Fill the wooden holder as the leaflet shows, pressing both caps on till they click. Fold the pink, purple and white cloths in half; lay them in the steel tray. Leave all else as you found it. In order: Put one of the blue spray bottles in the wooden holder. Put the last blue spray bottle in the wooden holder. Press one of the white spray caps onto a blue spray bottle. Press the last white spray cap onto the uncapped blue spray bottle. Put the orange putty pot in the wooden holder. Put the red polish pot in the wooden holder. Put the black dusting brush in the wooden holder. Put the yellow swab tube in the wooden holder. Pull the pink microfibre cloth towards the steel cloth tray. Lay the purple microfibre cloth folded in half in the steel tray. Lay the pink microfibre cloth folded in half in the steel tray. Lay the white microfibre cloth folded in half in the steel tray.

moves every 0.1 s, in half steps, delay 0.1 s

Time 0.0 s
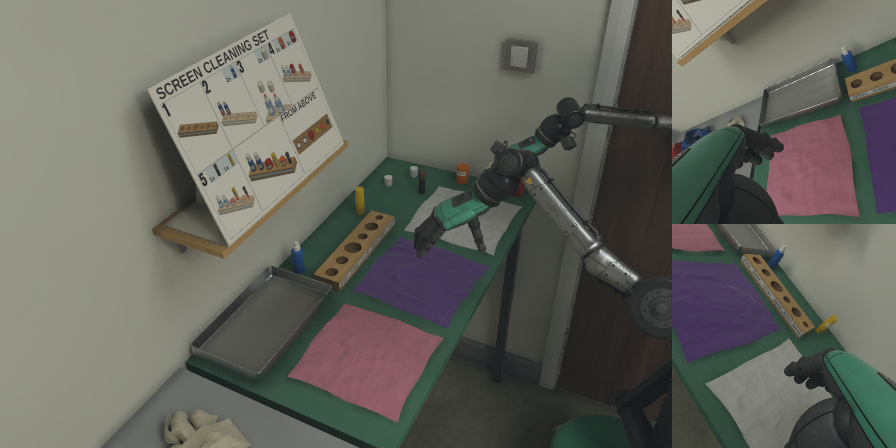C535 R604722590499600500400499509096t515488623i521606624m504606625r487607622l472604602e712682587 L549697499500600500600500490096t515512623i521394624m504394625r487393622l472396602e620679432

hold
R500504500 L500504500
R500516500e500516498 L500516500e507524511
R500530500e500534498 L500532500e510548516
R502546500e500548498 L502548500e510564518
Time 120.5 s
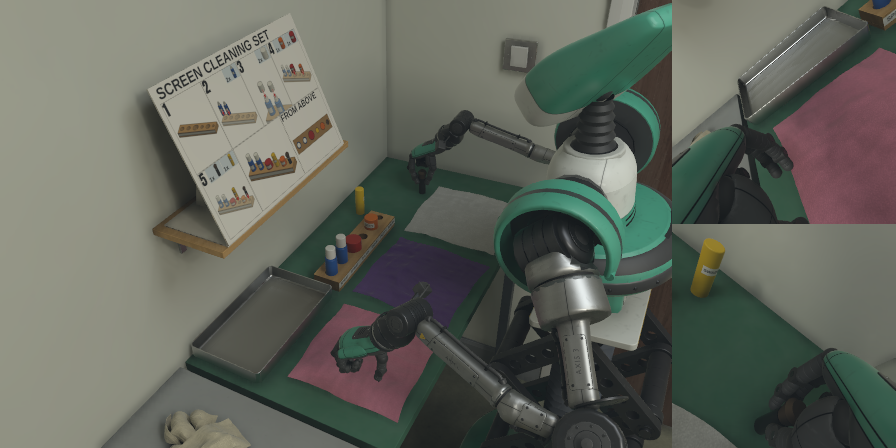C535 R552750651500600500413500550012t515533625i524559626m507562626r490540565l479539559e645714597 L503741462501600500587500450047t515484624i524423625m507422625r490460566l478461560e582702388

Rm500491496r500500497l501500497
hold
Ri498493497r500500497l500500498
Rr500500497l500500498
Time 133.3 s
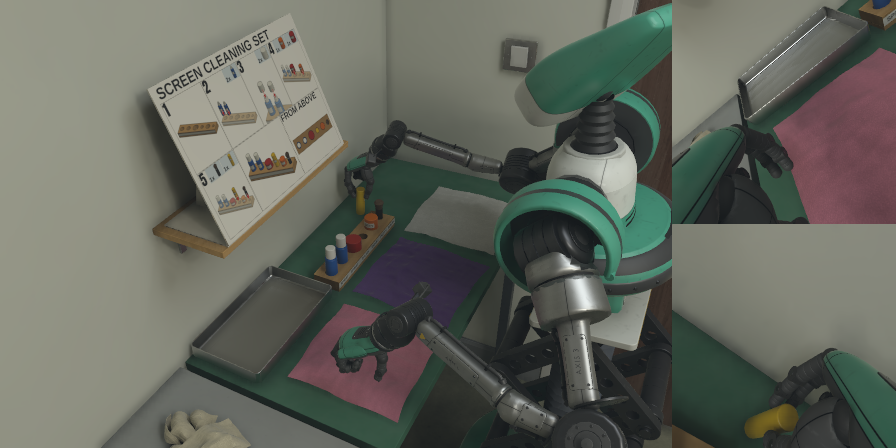C535 R506744628500600500413500550020t515525625i524560626m507561626r490540566l478539559e607712592 L503741462501600500587500450047t515484624i524423625m507422625r490460566l478461560e582702388

Rt502519494i498493497m499492496
Rt502517495r500500497l501501497
Rt502517496i499491498m499491497r500500497
Rt501516496i499491497r500500497l500500498
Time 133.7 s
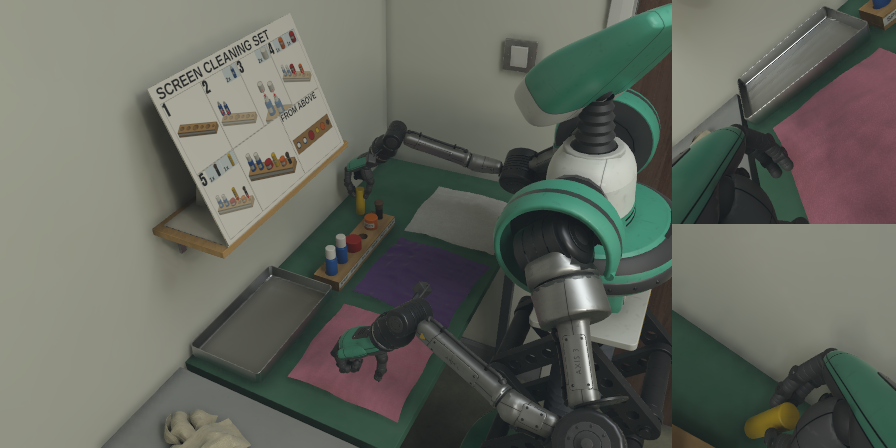C535 R506744628500600500413500550017t515528624i524560625m506561625r490540563l479540557e607712592 L503741462501600500587500450047t515484624i524423625m507422625r490460566l478461560e582702388

Rr500500497l500500498
hold
Rr500500497l500501498
hold
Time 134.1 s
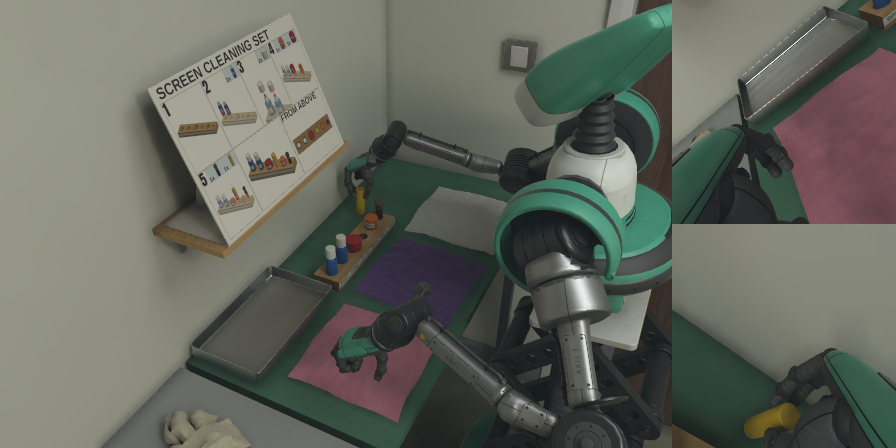C535 R506744628500600500413500550017t515528624i524559625m505561626r490540559l479540554e607712592 L503741462501600500587500450047t515484624i524423625m507422625r490460566l478461560e582702388

R500498500r500501498l500501498
R500488498
R499478496
R497470495r499501499l500501498
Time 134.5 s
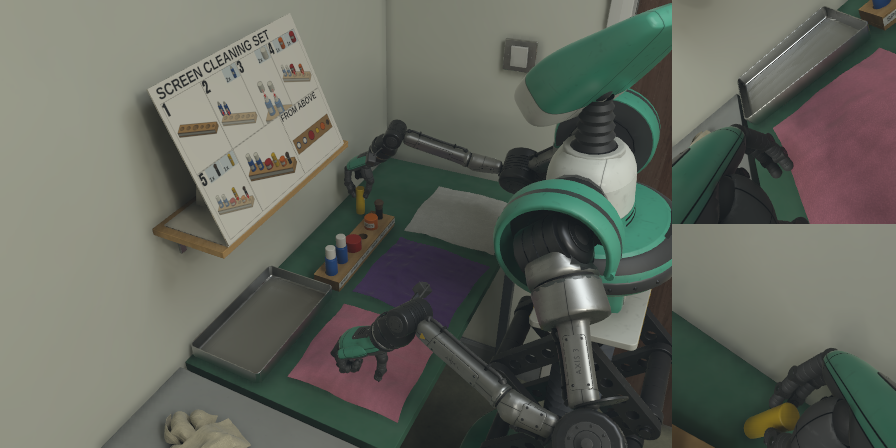C535 R505742628500600500413500550017t515528624i524559625m505561626r491541557l478541552e606712592 L503741462501600500587500450047t515484624i524423625m507422625r490460566l478461560e582702388

R494468491
R490470482
R485476473r500501499
R478480458
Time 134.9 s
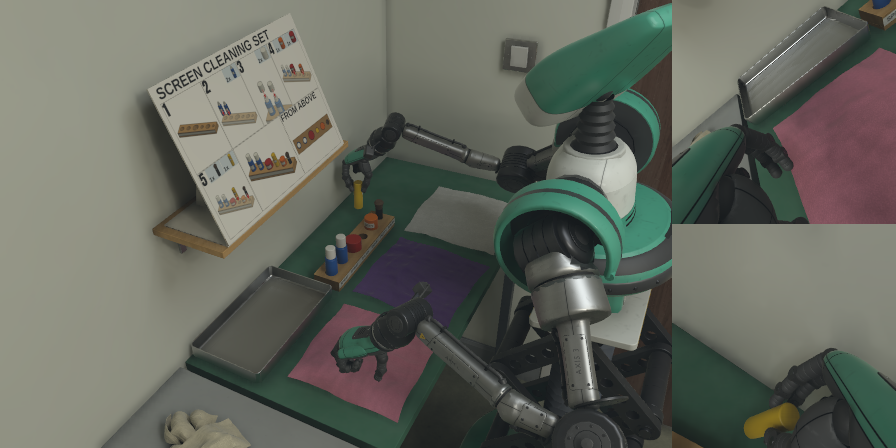C535 R504737624500600500413500550017t515528624i524559625m505561626r490542556l478542551e604711592 L503741462501600500587500450047t515484624i524423625m507422625r490460566l478461560e582702388

R473482445
R470486433
R471490429
R477496427
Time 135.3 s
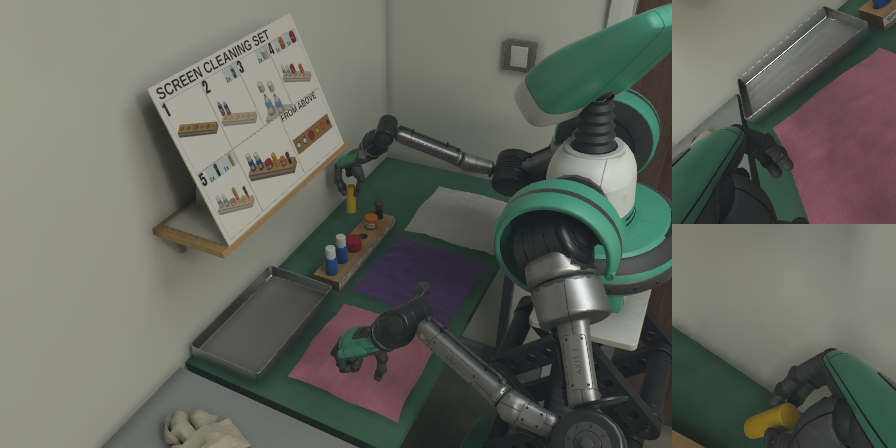C535 R498734612500600500413500550017t515528624i524559625m505561626r490542556l478542551e600711587 L503741462501600500587500450047t515484624i524423625m507422625r490460566l478461560e582702388

R485496428
R500498432
R510498440
R521500452
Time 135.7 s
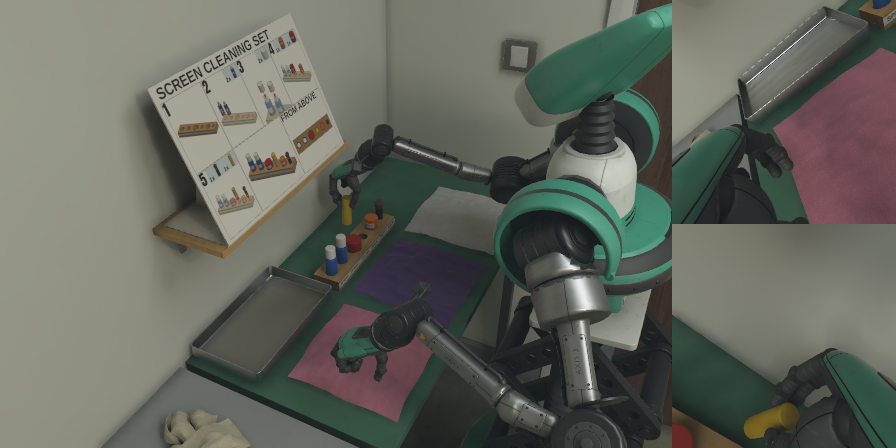C535 R497733599500600500413500550017t515528624i524559625m505561626r490542556l478542551e598713584 L503741462501600500587499450047t515484624i524423625m507422625r490460566l478461560e582702388

R529502464
R530504472
R532504478
R528504481
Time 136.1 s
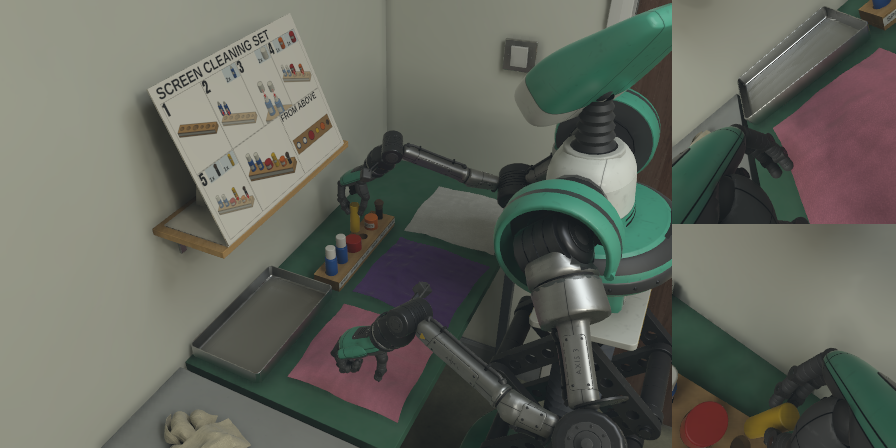C535 R503734591499600500413500550017t515528624i524559625m505561626r490542556l478542551e604718582 L503741462501600500587500450047t515484624i524423625m507422625r490460566l478461560e582702388

R523504486
R514502490t500516496m501491496r500501500
hold
hold
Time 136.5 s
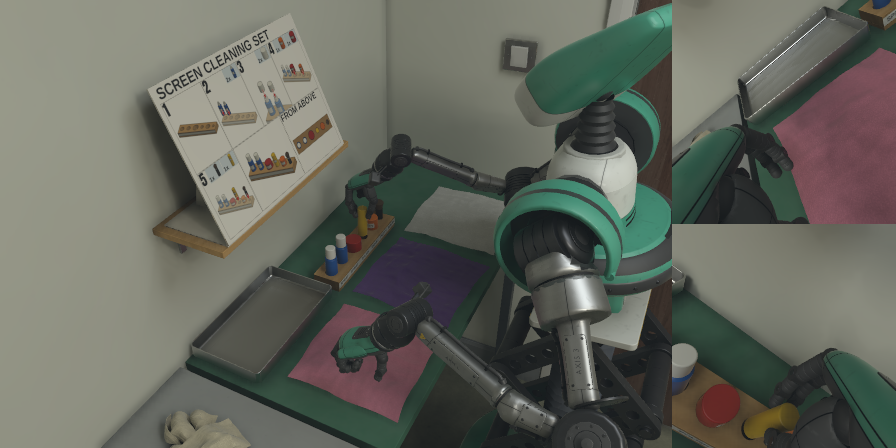C535 R506735589500600500413500550017t515528624i524559625m506561626r490543556l478542551e607720581 L503741462501600500587500450047t515484624i524423625m507422625r490460566l478461560e582702388

hold
R498500500500500498500
R499504502501500496500
R496506501503500495500
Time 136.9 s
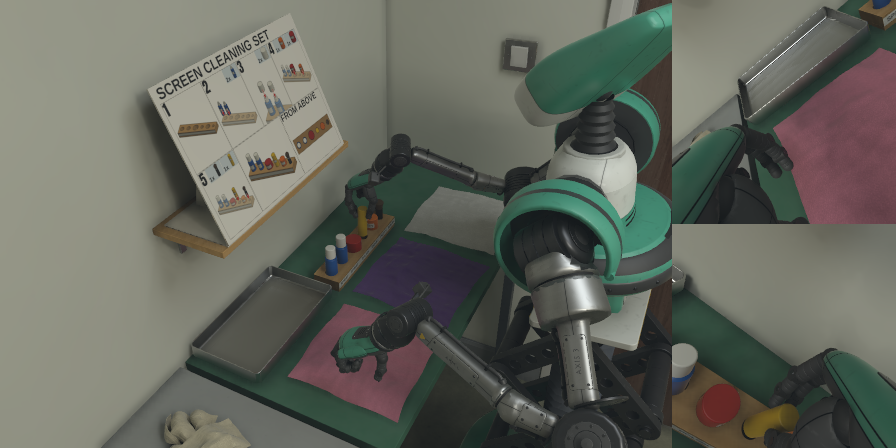C535 R506735589501600500413501550017t515528624i524559625m507561625r490543556l478542551e606720581 L503741462501600500587500450047t515484624i524423625m507422625r490460566l478461560e582702388

R498508500503500497500
R498508500
R500508500
R500508500
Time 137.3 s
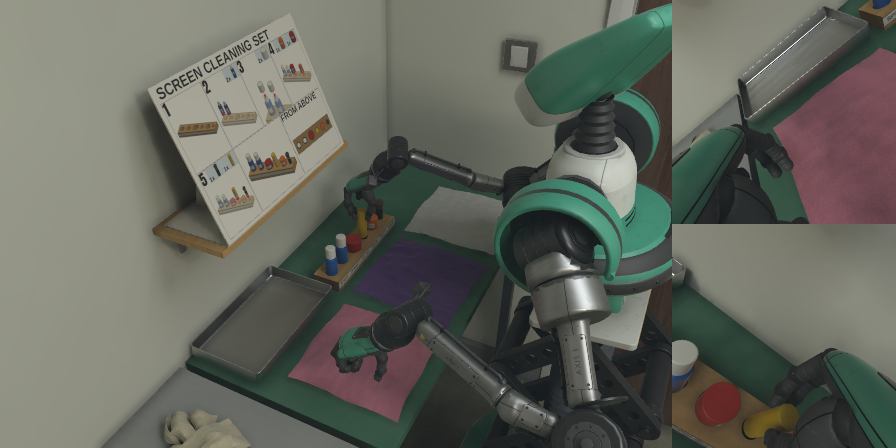C535 R506737590503600501413501550017t515528624i524559625m507561625r490543556l478542551e606719581 L503741462501600500587500450047t515484624i524423625m507422625r490460566l478461560e582702388

R500508500t501517495i498493498m499491496
R500508500
R502510500
R502510500
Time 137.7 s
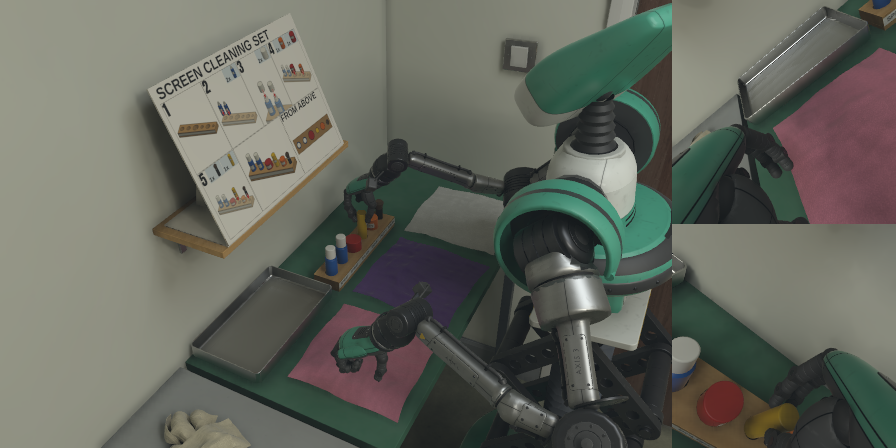C535 R506739589502600501413501550017t515528624i524559625m506561626r490543556l478542551e606720581 L503741462501600500587500450047t515484624i524423625m507422625r490460566l478461560e582702388

R500510502
R500510502e501498506
R500510500
R500508500
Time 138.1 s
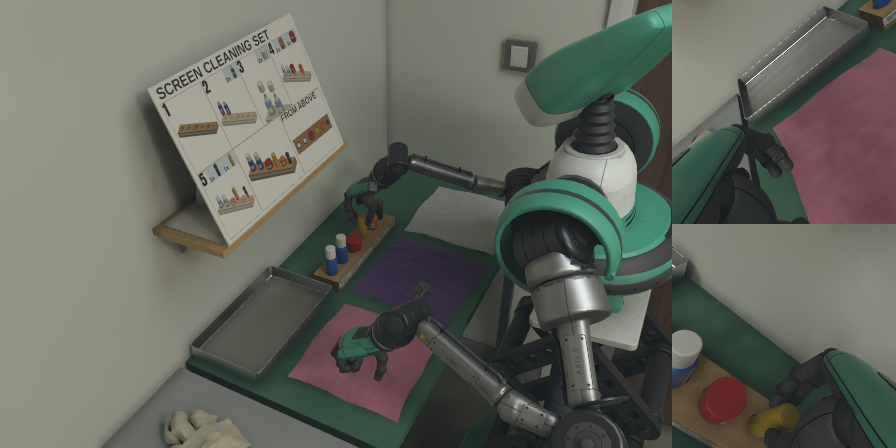C535 R506741590502600502413501550017t515528624i524559625m506561626r490543556l478542551e607720581 L503741462501600500587500450047t515484624i524423625m507422625r490460566l478461560e582702388

R500510500
R500510500
R500510500
R500506500
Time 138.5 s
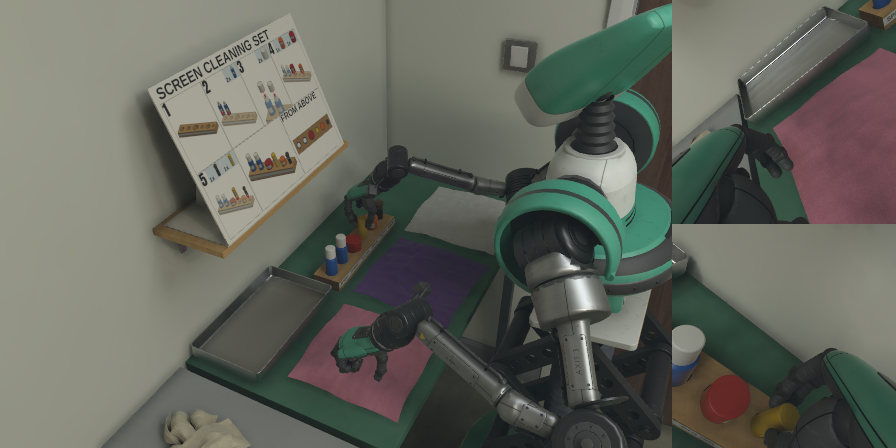C535 R506742590502600501413501550017t515528624i524559625m506561625r490543556l478542551e607720581 L503741462500600500587500450047t515484624i524423625m507422625r490460566l478461560e582702388

R500500500
hold
R500500500
hold
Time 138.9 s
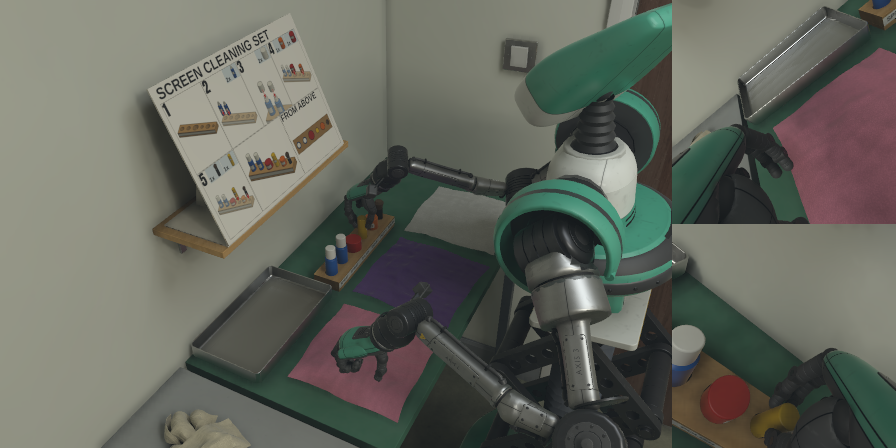C535 R506742590502600501413501550017t515528624i524559625m506561625r490543556l478542551e607720581 L503741462501600500587500450047t515484624i524423625m507422625r490460566l478461560e582702388

hold
hold
Rt502515496i498494498m500492496
Rt501507498i499497499m500496498
Rt500499500i501500500m500501500
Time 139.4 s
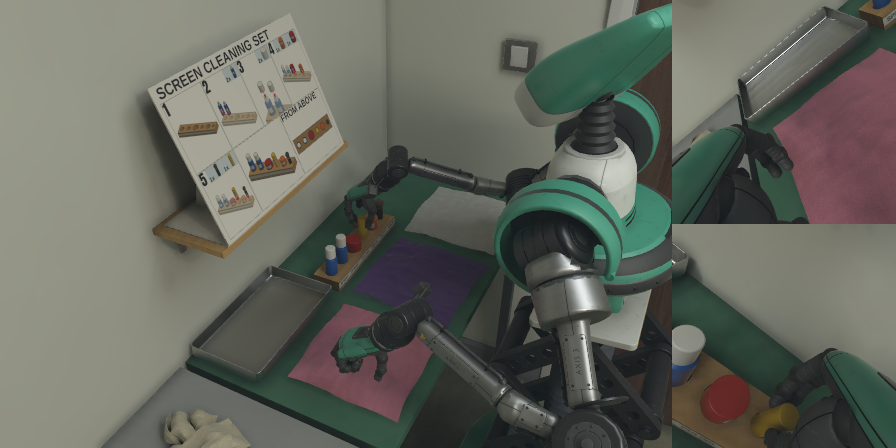C535 R506742590502600501413501550017t515528624i524559625m506561625r490543556l478542551e607720581 L503741462501600500587500450047t515484624i524423625m507422625r490460566l478461560e582702388

Ri500501500
Rt500499500i500502500m500502500
Rt500498500i500503500m500502500
Rt500496500i500504500m500504500
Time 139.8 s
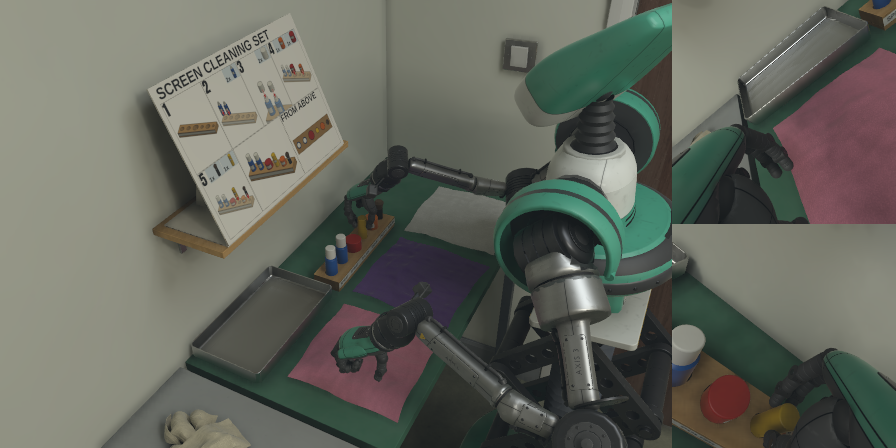C535 R506743590502600501413501550022t515526624i524562625m506563626r490543556l478542551e607720581 L503741462501600500587500450047t515484624i524423625m507422625r490460566l478461560e582702388

Rt500491500i500512500m500511500r500498503l500498504
Rt500487500i499516500m500515500l500499503
Rt500490500i499514500r500498507l501498506
Rt500496500r500500504l500499503
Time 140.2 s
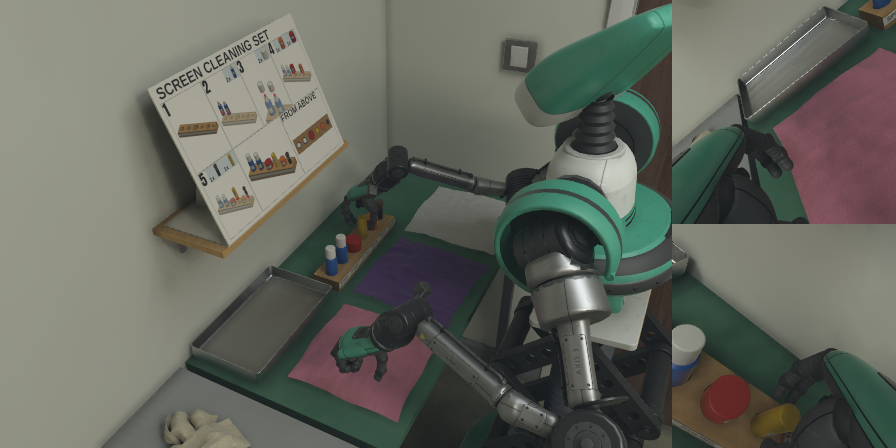C535 R506743590502600501413501550048t515514624i524577626m506577626r490541560l478541554e607720581 L503741462501600500587500450047t515484624i524423625m507422625r490460566l478461560e582702388

Rr500499503l500500503
Rr500500502l500500502
hold
Rr500500502
Rr500500502l501500501
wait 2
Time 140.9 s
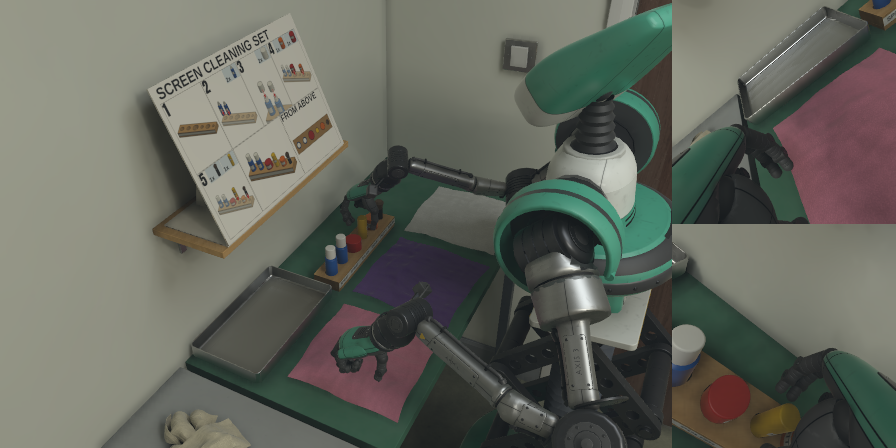C535 R506743590502600501413501550050t515514624i523580626m506579626r490541565l479540559e607720581 L503741462501600500587500450047t515484624i524423625m507422625r490460566l478461560e582702388

R500492500l500499501
R500482500
R500476500
R502474500
R501474498
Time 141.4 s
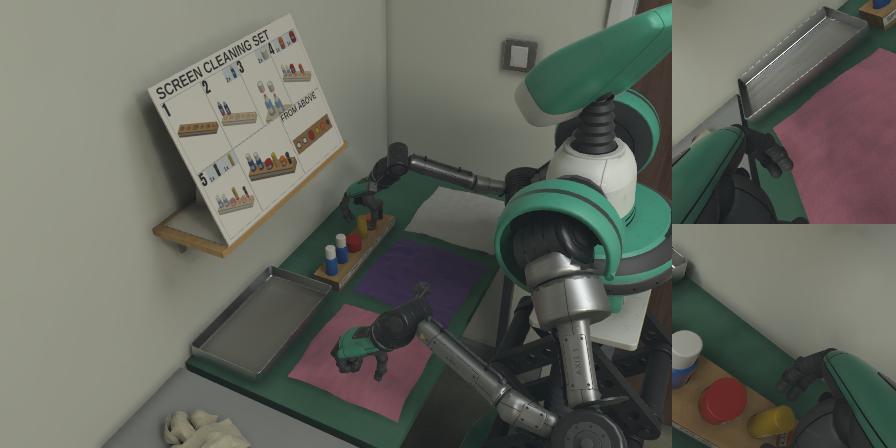C535 R506739590502600502413501550050t515514624i523580626m506579626r490541566l479539559e606720582 L503741462501600500587500450047t515484624i524423625m507422625r490460566l478461560e582702388

R501472498t500498500i500502500m500503500
R501476498t500497500i500503500
R503480497m500503500
R508486492
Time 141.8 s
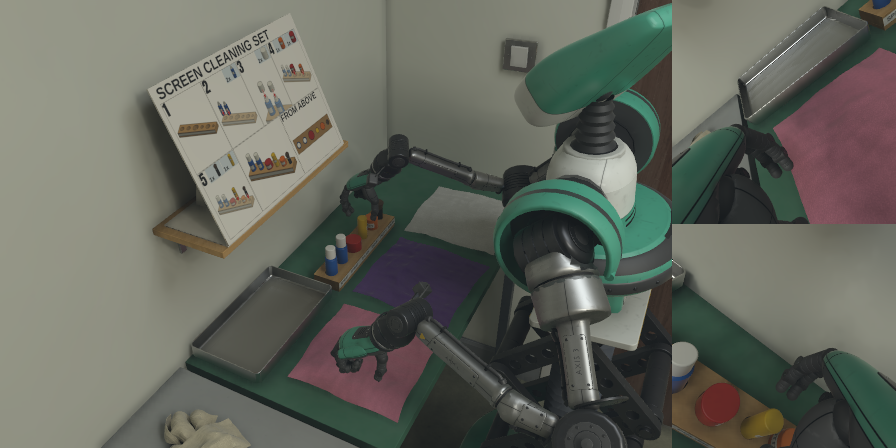C535 R506734589502600501413501550055t515512624i523582626m506582626r490541566l479539559e605719582 L503741462501600500587500450047t515484624i524423625m507422625r490460566l478461560e582702388

R515488484
R522490472
R530492462
R536492452
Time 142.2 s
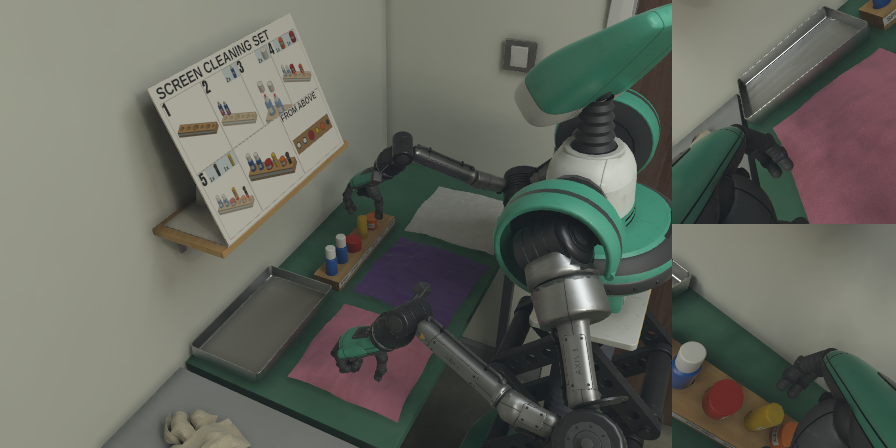C535 R510732585502600501413501550056t515511624i523582626m506583626r490541566l479539559e607720581 L503741462501600500587500450047t515484624i524423625m507422625r490460566l478461560e582702388

R537492448501500498500
R534496445
R530498444500498498500
R525500441498496500500
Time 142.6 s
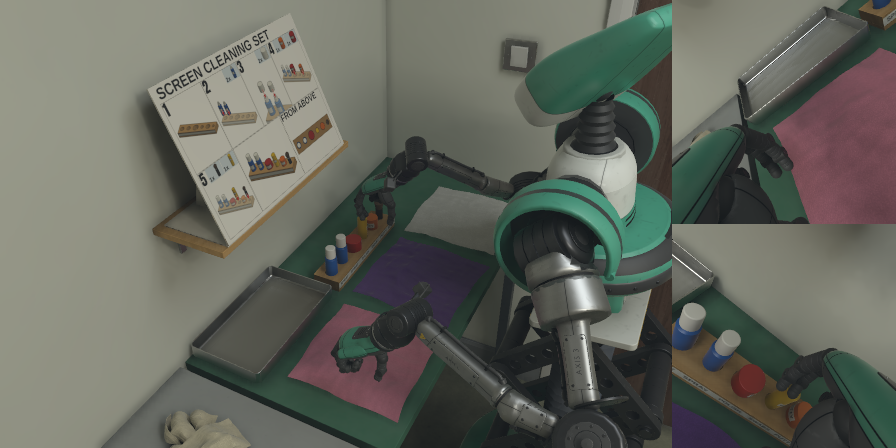C535 R517731574503600502413501550056t515511624i523582626m506583626r490541566l479539559e611723578 L503741462501600500587500450047t515484624i524423625m507422625r490460566l478461560e582702388

R520502438498494500500
R514506431500494500500
R509510424500494500500
R505512419500494502500
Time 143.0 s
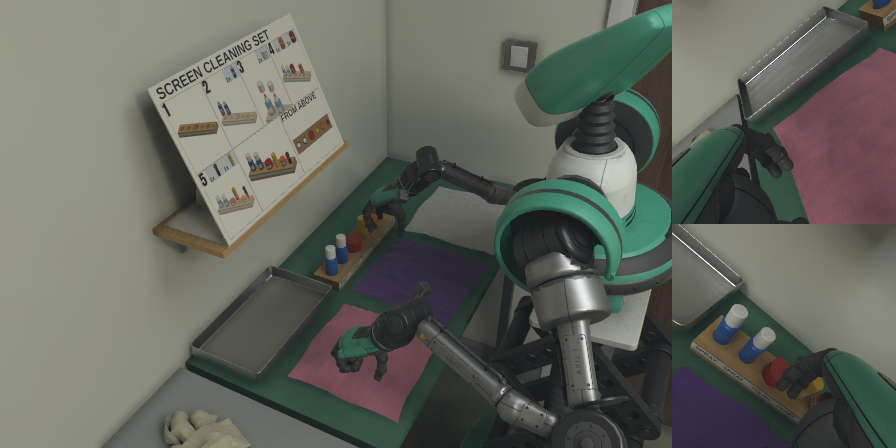C535 R521731563502600502412501547056t515511624i523582626m506583626r490541566l479539559e612725575 L503741462501600500587500450047t515484624i524423625m507422625r490460566l478461560e582702388

R503512415499494502500e489502486 Lt500502500i500497500m499497500
R500514414499494502500e480490503 L495502503500502500500t500505500i500494500m499495500
R499516416498494500500e477490499 L491504506i500495500
R498520420498494500500e479500480 L486506510500504500500
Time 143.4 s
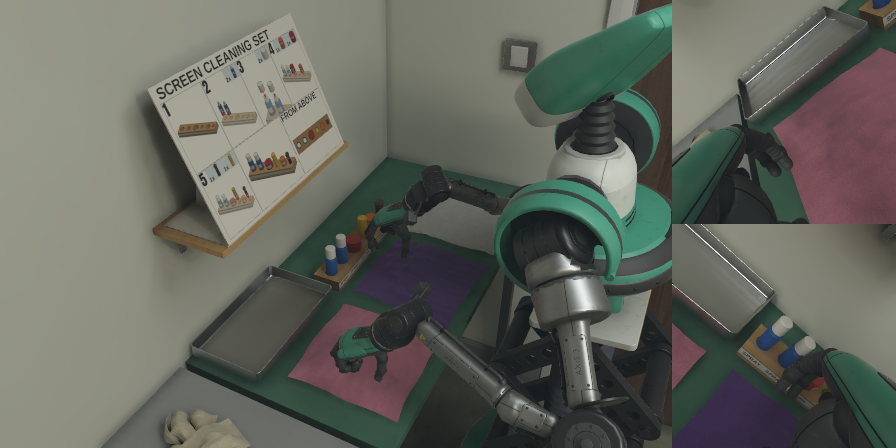C535 R521734543500600502410499543056t515511624i523582626m506583626r490541566l479539559e608725572 L502741462501600500586499450053t515487624i524419625m506419625r490460566l478461560e580702388

R496520423e482506467 L482508510500506502500
R495520427500494502500 L480512511500508502500
R493518434500494502500 L480512511502508501500
R493520444498494500500 L480516511502508501500
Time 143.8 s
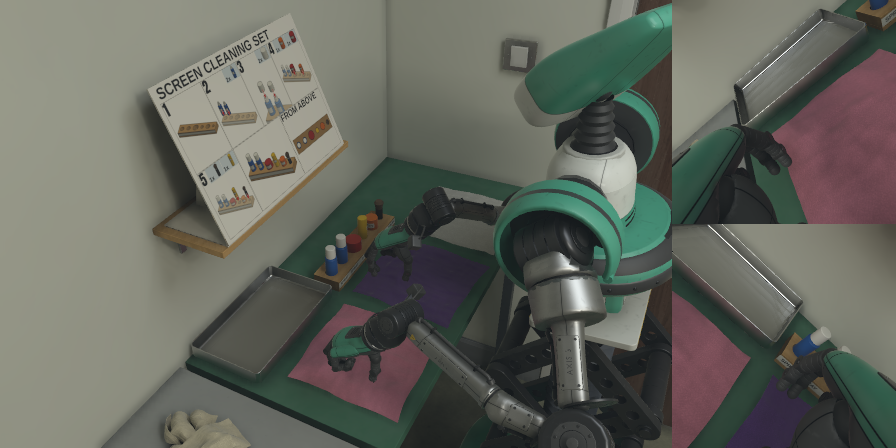C535 R521738530500600502408499540056t515511624i523582626m506583626r490541566l479539559e605726567 L499743464500600500585500447056t515489624i524418625m506417625r490460566l478461560e576702388

R495520452498496500500 L480516511500508502500
R495522460 L482518510500508502500
R494522466 L486518510500508502500
R495522470 L489520507500508502500
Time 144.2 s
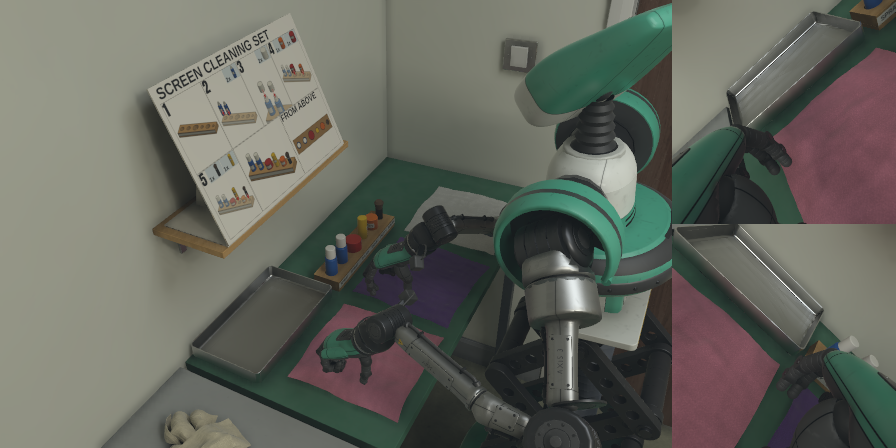C535 R519743518499600501407499538056t515511624i523582626m506583626r490541566l479539559e603727560 L495747466499600501581501441057t515489624i524418625m506417625r490460566l478461560e571701388

R496524474 L491520506
R497526478 L493520506502502500500
R495524481 L495520503
R496522482 L497518503
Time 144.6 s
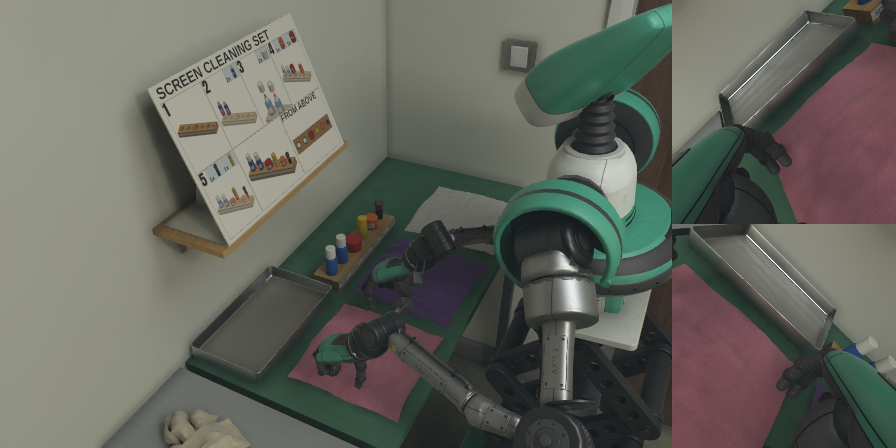C535 R518748513499600501407499537056t515511624i523582626m506583626r490541566l479539559e603727557 L493751468499600501579502439057t515489624i524418625m506417625r490460566l478461560e569702389

R497520486 L497516503
R498518490 L499514502
R498514492 L500510500
R499508494 L500504500
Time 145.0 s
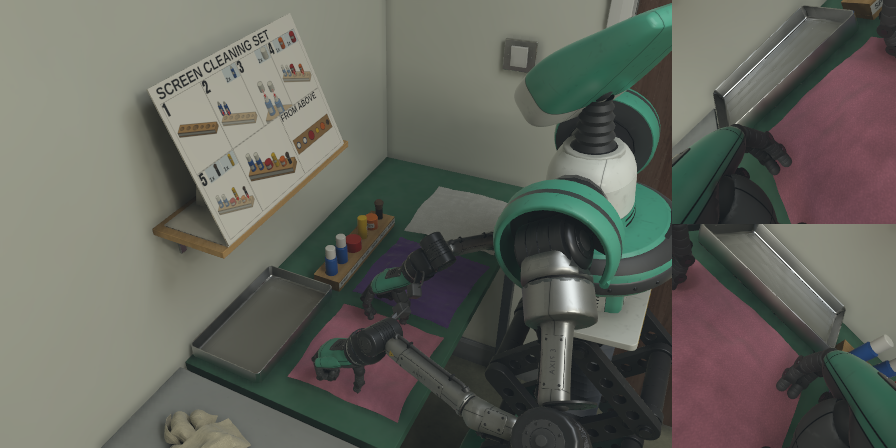C535 R517752510499600501407499537056t515511624i523582626m506583626r490541566l479539559e603728555 L492755468499600501579502439057t515489624i524418625m506417625r490460566l478461560e569703390

hold
hold
hold
R500504502 L502504500
R499510504 L504510501
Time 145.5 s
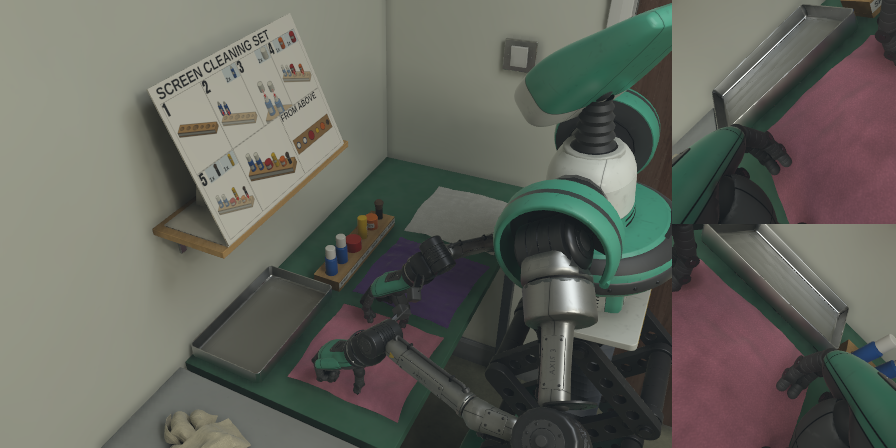C535 R517753510499600501407499537056t515511624i523582626m506583626r490541566l479539559e603728555 L492755468499600501579502439057t515489624i524418625m506417625r490460566l478461560e569703390

R499514504 L504516501
R500514502 L504516501
R500512502 L502512501
R500510500 L502508501
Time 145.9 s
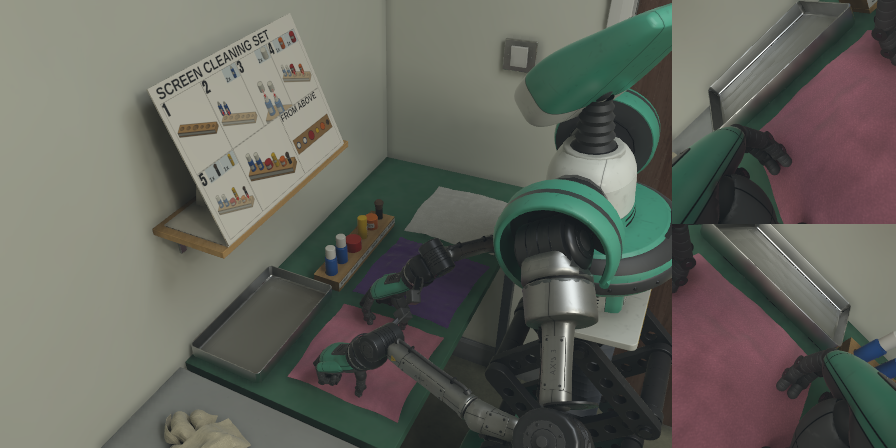C535 R517756510499600501407499537056t515511624i523582626m506583626r490541566l479539559e604728555 L493758468499600501579502439057t515489624i524418625m506417625r490460566l478461560e570704390

R500506500 L500506502
R500506500 L500506500
R500506500 L502508500
R500508500
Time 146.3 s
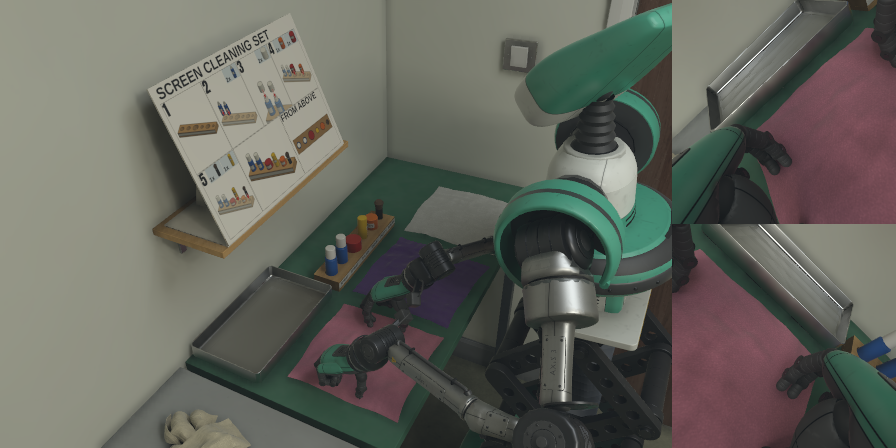C535 R517757511499600501407499537056t515511624i523582626m506583626r490541566l479539559e605728555 L493759468499600501579502439057t515489624i524418625m506417625r490460566l478461560e570704391

R500508500 L500506500
R500508500
Rt501504500i500499500m500498500 Lt501497500i500501500
Rt501513499i500495500m500494499r500500499l500501498 Lt501489500i500505500m500504500r500500499l501500499
Rt502521497i500491499m500490498r500500497l501500497 Lt502481498i499509499m500508499r500500497l501500497
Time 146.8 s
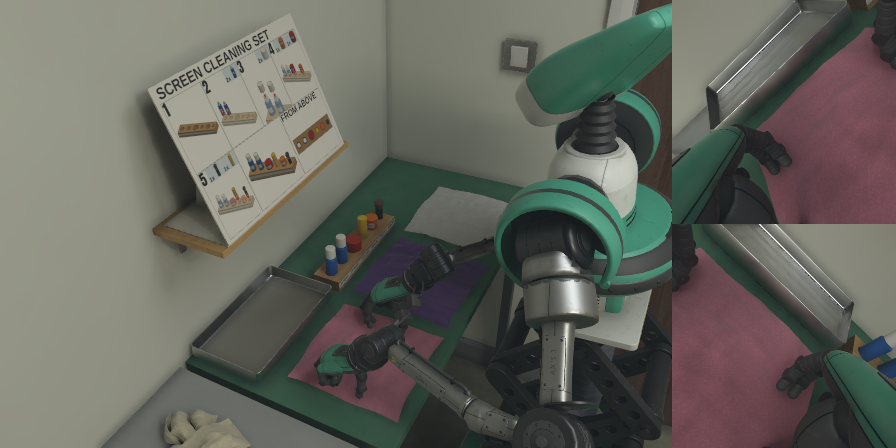C535 R517758510499600501407498537056t515511624i523582626m506582625r490541566l479539559e605728555 L493759468499600501579502439057t514489624i524418625m506417625r490460566l478461560e570704391

Rt502524496i499489499m500489498l501501497 Lt502475496i499510499m500511498
Rt502521496i499487498m500491498r500500497l501501497 Lt502475496i499509499m500510498r500500497l501500497
Rt499489502i500497500m500504502r500500502l500500502 L498504500t500504501i501497501m501499501r500500502l500500502
Rt499486503i500496500m500503502r500500502l500499503 Lt499507502i501500500m500499501r500500503
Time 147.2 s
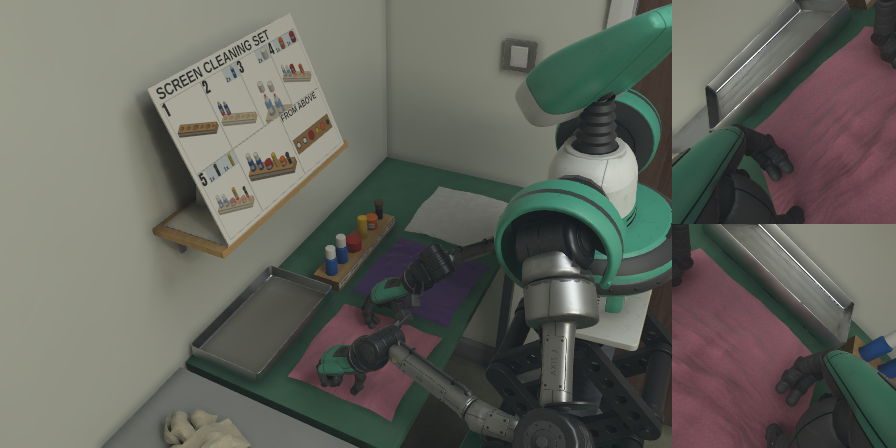C535 R517758510498600501407498537026t516533621i523578625m506571623r490541563l479540556e605729555 L493759468499600501579502439027t516469622i523428624m506428623r490460563l479461557e570704391

Ri501497501r500499503 L501504498t499512502i501497501m500498501r500500502l500500502
Rt499497501i500496500m500497500r500500502 Lt500504501m500499500r500500501l500500501
R502508500i500495500m500497500l500500501 L501506498t500496500i499504500m500503500l500500499
Ri500498499m500500501 Lt501488498i499508499m500507499r500500497l500500497
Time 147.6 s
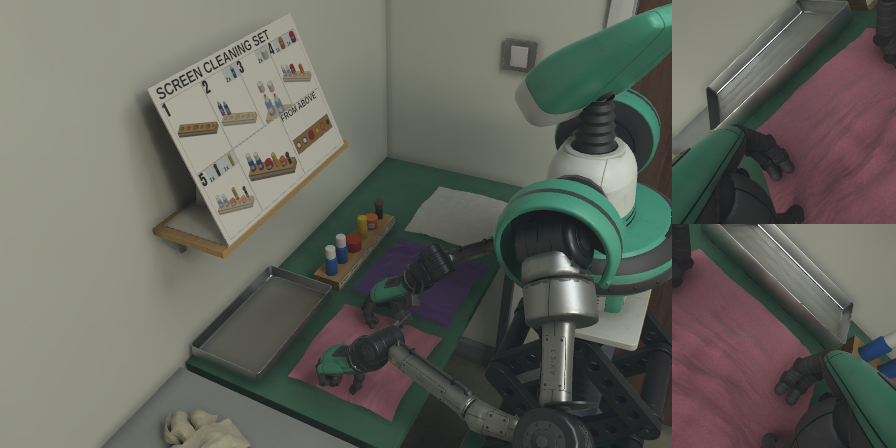C535 R517758511498600501407498538037t516523624i524577626m506573625r490540566l479539559e605728555 L493759469498600502579502439032t515473623i524427625m506426625r490460565l479461559e570704391

Rt500508499i500495499m500497499r500500499l500500499 L502508500t502483496i499511498m500510498l501500497
Rt501516497i499491499m500494498r500500497l501500497 L500508500t501485496l501499497
Rt502520495i499490499m500490497 L500506500t500495499i500506499r500500497l501499498
R500506502t502519495i499492499r500500497l501501497 L501506498t498518504i501496501m500494502r500499503l500500502
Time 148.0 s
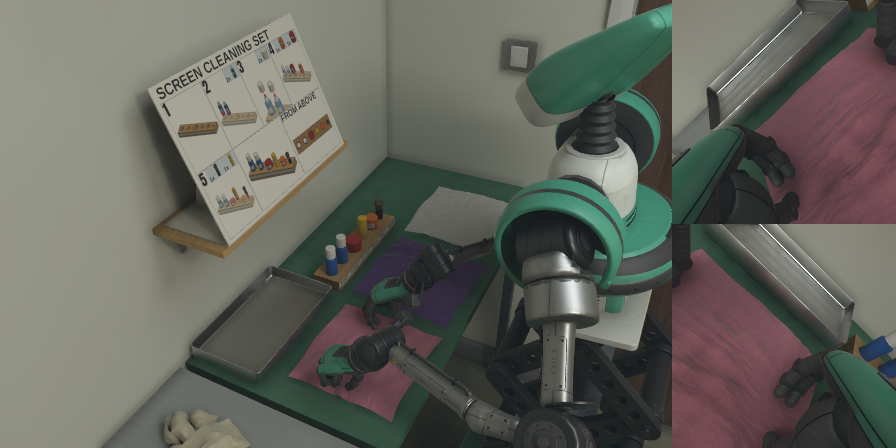C535 R517758510499600501407499537026t515529623i523570625m506568624r490540564l479539558e605729555 L493759469498600502579503439009t517458620i523433624m506435623r490460562l479460556e570705391

R500500500500500500500t499488502i500502501m500505502r500500502l500500502 L500500500500500500500t499520504i501494501l500500502
Rl500500502 L500500500t499516503
Ri501504501 Lt499511502i500495501r500500502l500500502
Ri501504501l500500501 Lt499509502i500500501
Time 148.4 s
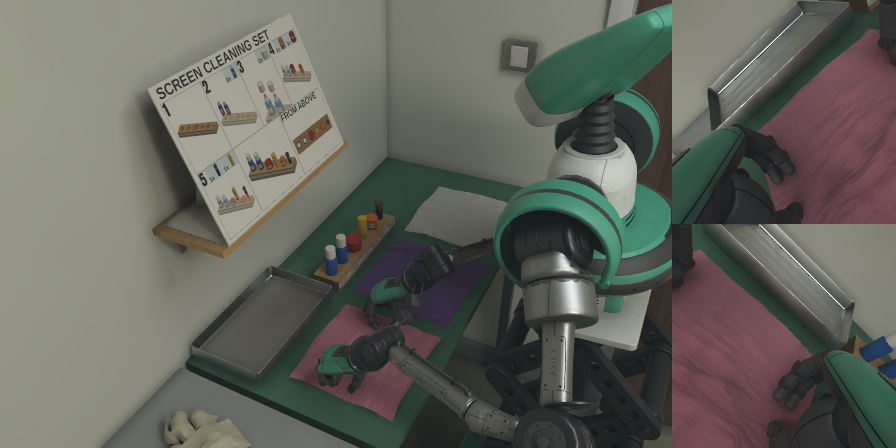C535 R517758510498600501407498537028t515526624i523569625m506570625r491540565l479539558e605729555 L493759469498600502579503439029t515472623i524428625m506429625r490459565l479460558e570705391

Ri501504501l500500501 Lt500509501i499501500
Lt500509501
Lt500509501
R498502500i501504500 Li500501500
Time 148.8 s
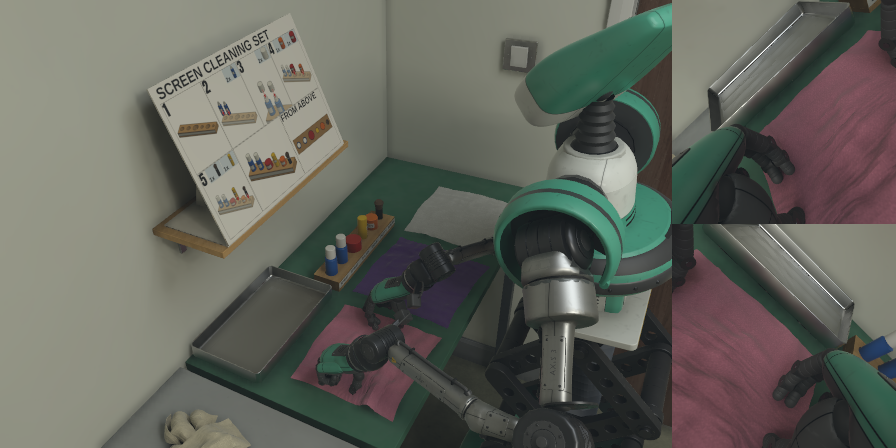C535 R517758510498600501407498537033t515523624i524570626m506571625r491540566l479539559e605729555 L493759469498600502579503439033t515476624i523428625m506429625r490460566l479461559e570705391

Lt499508501
Rt500500501m500499500 Lt500503501
L501506498t500495499i500503499m500503499r500500499
R500504500t501507499i499497499m500497499 Lt500501501i500501500m500500501r500501500
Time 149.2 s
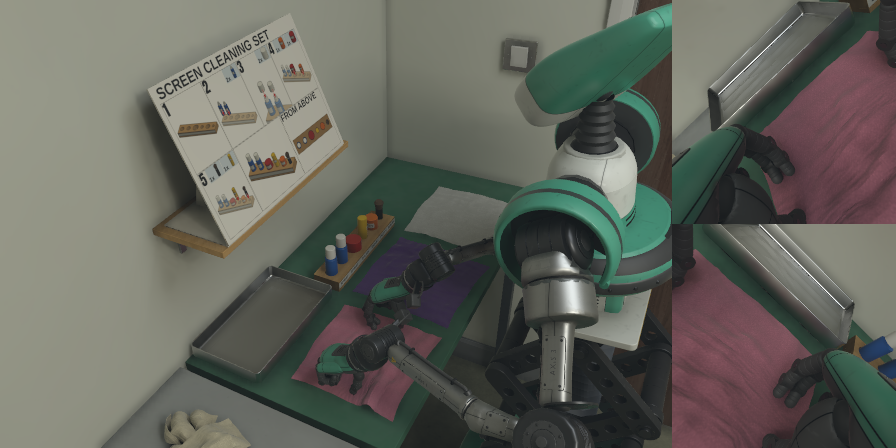C535 R517758510499600501407498537034t515523624i524573625m506571625r491540566l479539559e605729555 L493759469498600502579503439033t515477624i523429626m506429625r490459566l479461559e570705391

R500506500t500501500i499497500m500500501
Rt501500500m500501500 L500508500t499503501m500499501
L500508500i500499500
Rt501503500i500497500m500498500 Lt499500500i500501500m500501499r500499500
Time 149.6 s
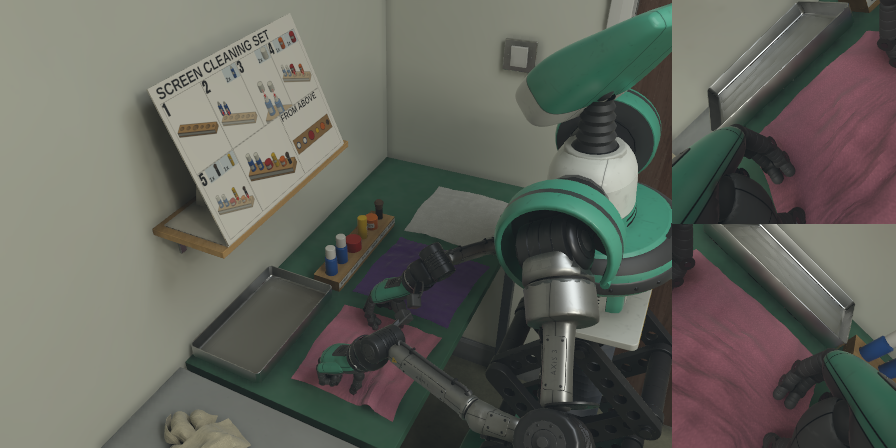C535 R517758510499600501407499537032t514524624i524571625m506570625r491540566l479539559e605728555 L493759469498600502579503439031t515476624i523430625m506429626r490460566l479461559e570705391

R498508500t501506499i500498500 L500506498t501491498i500505499m500505498r500499499l500500499
Rt501514497i499494499m500493498r500500498l500500498 Lt502483496i499509498m500509497r500500497l500500497
R498506500t502523494i499491498m500490497r500500497 Lt502479494i499510497m500510497r500500497l501500497
Rt503522494i499490498m500491497l501500497 Lt501487497i499506499m500506499r500500497
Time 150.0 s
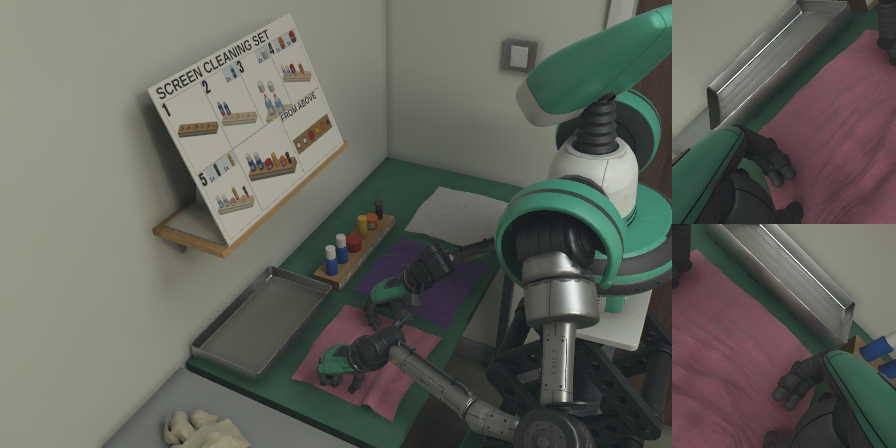C535 R517758510498600501407498537016t515535622i523567625m506563624r491540564l479539558e605729555 L493759469498600502579503439010t516462621i523438624m506437623r490460564l479460557e570705391

Ri499490498m500493498r500500497l501501497 L498502500t501490497i500506499m500505499r500500497l501499498
Rt499486505i501503501m500504503r499500500l501500500 L502502500i500505499m500504499r500500497l501499498
R502498500500500500500t498489504i500501500m500503502r499500503l500500503 L502500500t500494498i500505499m500505499r500500497l500500498
R500498500t499499501i500497499m500499500r500500501l500500501 Lt500496499i499505499m500504499r500500497l500500498
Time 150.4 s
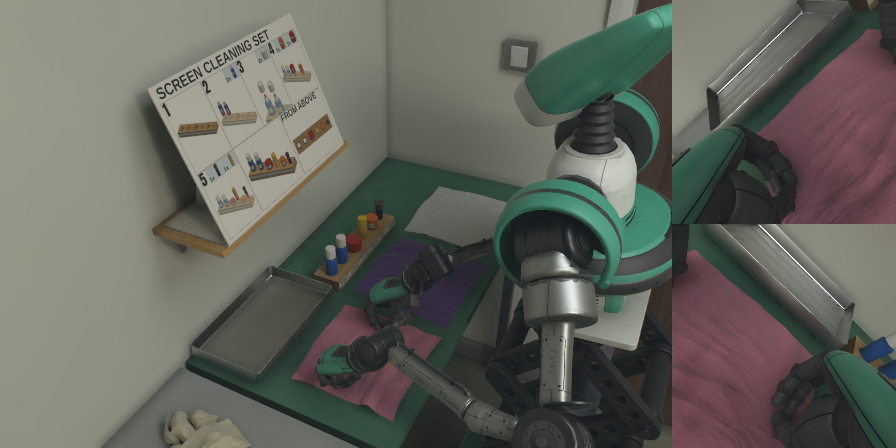C535 R517758510498600501407498537012t516536623i523564625m506562624r490540563l479539557e605729555 L493759469498600502579503439000t517453619i523442623m506443622r490460560l479460554e570705391

Rt501516495i499491498m499491497r500501498l500501498 Lt500496499i499505499m500503500l500500498
Rt502516494r500500497 Lt500495499i499506499m500503500r500499498l500499498
Rt501511496i499494499m500494498r500500497 Lm500503500r500499498l500499498
Rt499483505i501507502m501509503r500499503l500499504 Lt498518505i501492502m500491503r500500508l500501507
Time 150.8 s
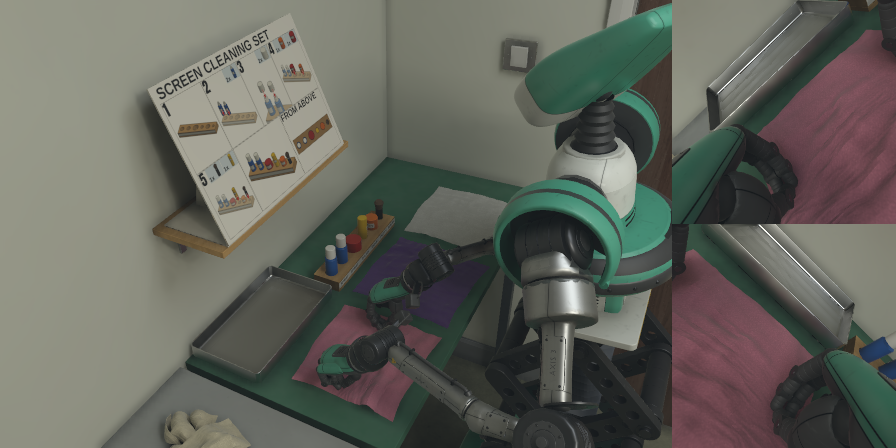C535 R516758510498600501407498537000t516548619i523557623m506554622r490540561l479540555e605728555 L493759469498600502579503439000t516453620i523444624m506446622r491459558l479459552e570705391

Li501490502
Rr500499503 Lt499516504i502489502
Rr500500502 Lt500509502i502490502m500495502
Rt500497500 L500502500t500508501m500497501
